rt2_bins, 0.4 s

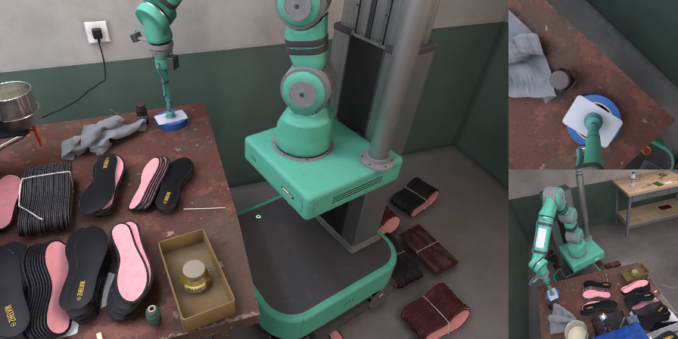R 319 -332 24, 0 0 -100, -79 -61 0, 40. Camera 633 675 637, -41 -66 -63, -86 52 1

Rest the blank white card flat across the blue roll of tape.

0 128 128 177 102 108 129 0
